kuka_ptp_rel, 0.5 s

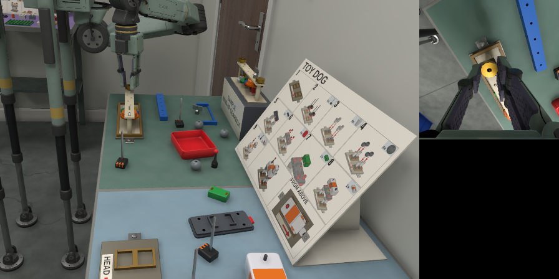R joints -1 101 62 133 65 103 158, 352 -287 92, 4 -2 -100, 91 -41 5, 24. Torso joints 544. Base. Camera 366 -1424 497, 20 86 -46, 98 -17 10

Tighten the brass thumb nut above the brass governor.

PTP_REL {A1 -0.13, A2 0.35, A3 0.18, A4 -0.09, A5 -0.20, A6 -0.27, A7 -1.66}
GRIP(39.5)
